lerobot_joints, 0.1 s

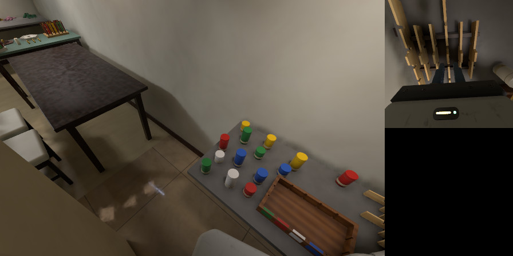R joints 51 52 76 0 52 53, 475 -507 105, 0 0 -100, -97 25 0, 22. Torso joints 539. Base. Camera -3 184 773, 64 30 -71, 42 -91 0
{"j1.pos": 50.8, "j2.pos": 52.0, "j3.pos": 75.7, "j4.pos": 0.5, "j5.pos": 52.3, "j6.pos": 53.3, "grip.pos": 20, "t1.pos": 539.2, "forward.pos": 0.0, "left.pos": 0.0, "turn_left.pos": 0.0}

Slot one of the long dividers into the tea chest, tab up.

{"j1.pos": 51.2, "j2.pos": 53.9, "j3.pos": 74.9, "j4.pos": 0.3, "j5.pos": 50.8, "j6.pos": 54.6, "grip.pos": 20, "t1.pos": 539.2, "forward.pos": 0.0, "left.pos": 0.0, "turn_left.pos": 0.0}
